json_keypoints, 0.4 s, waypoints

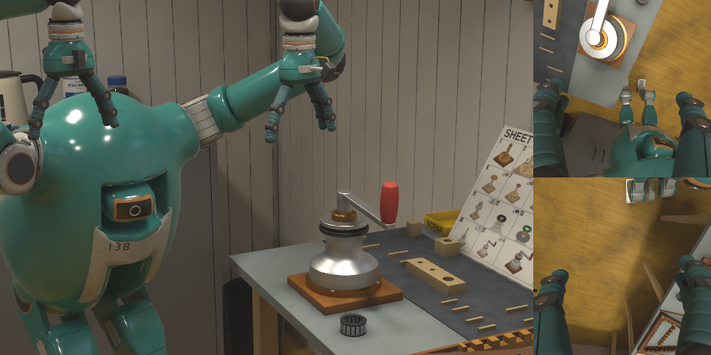R 303 -216 371, 0 0 -100, 0 100 0, 126, tips 0 -75 146, 12 74 147, -12 74 147. L 483 155 332, 0 0 -100, 0 -100 0, 126, tips 0 75 145, 12 -74 147, -12 -74 147. Base. Camera 1582 -924 659, -72 65 -26, 67 74 -2
{"right": {"points": [302.8, -216.5, 490.6, 302.8, -289.5, 370.6, 302.9, -143.4, 370.7], "thumb": [0.0, -74.9, 145.6], "index": [11.5, 73.6, 146.7], "middle": [-11.5, 73.6, 146.7]}, "left": {"points": [482.6, 155.5, 451.7, 482.8, 82.2, 331.8, 482.6, 228.3, 331.6], "thumb": [0.0, 75.1, 145.4], "index": [11.5, -74.0, 146.6], "middle": [-11.5, -74.0, 146.6]}, "base": [0.0, 0.0, 0.000]}

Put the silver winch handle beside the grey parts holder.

{"right": {"points": [302.7, -216.5, 490.7, 302.6, -289.4, 370.6, 302.7, -143.3, 370.8]}, "left": {"points": [510.7, 162.6, 438.5, 506.2, 99.2, 318.6, 515.4, 225.7, 318.4], "thumb": [0.0, 61.9, 145.7], "index": [11.5, -60.6, 146.8], "middle": [-11.5, -60.6, 146.8]}, "base": [-0.1, 0.2, 0.000]}
